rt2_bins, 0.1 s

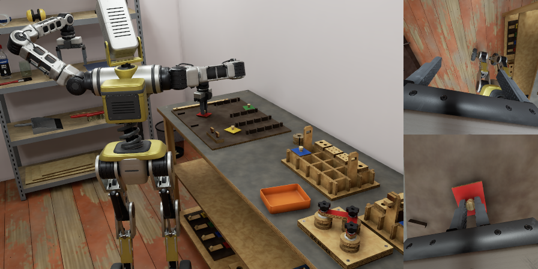R 415 -320 886, 0 0 -100, 83 -56 0, 16. L 319 316 1221, 0 0 -100, 0 -100 0, 110. Base. Camera -1749 -358 1713, 91 2 -41, 0 -100 -6

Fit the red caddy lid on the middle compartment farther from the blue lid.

0 128 128 132 128 128 128 255 128 128 128 128 128 128 0 128 128 128
